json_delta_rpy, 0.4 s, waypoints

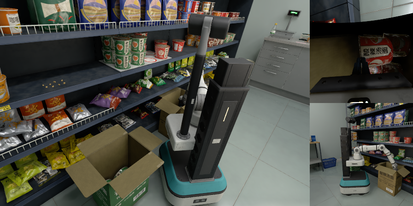R 723 -103 288, 29 23 -93, -73 -58 -37, 4. Base. Camera -870 520 1330, 84 -17 -52, -16 -98 8

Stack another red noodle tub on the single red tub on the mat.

{"arm": {"position": {"x": -32.7, "y": -12.8, "z": 137.9}, "rotation": {"roll": 2.8, "pitch": -2.9, "yaw": 0.0}, "grip": 0.00}, "base": {"forward": 0.1, "left": 0.1, "turn_left": 0.0}}
